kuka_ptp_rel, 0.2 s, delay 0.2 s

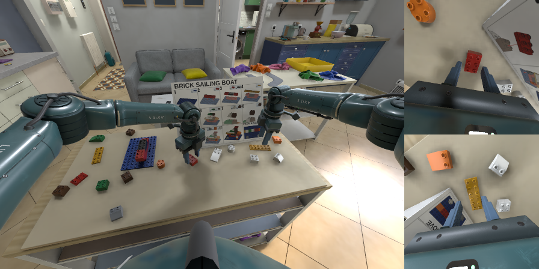R joints 93 30 -112 54 -75 75 -67, 605 -275 68, 0 1 -100, -100 2 0, 45. L joints 91 14 -108 75 -84 73 106, 513 41 47, -1 -1 -100, 72 -69 0, 45. Torso joints 346. Base. Head 0 40. Camera 114 0 504, 76 0 -64, 0 -100 0

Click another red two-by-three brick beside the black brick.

L: PTP_REL {A1 -0.09, A2 -0.04, A3 -0.04, A4 -0.10, A5 -0.04, A6 -0.07, A7 -0.05}
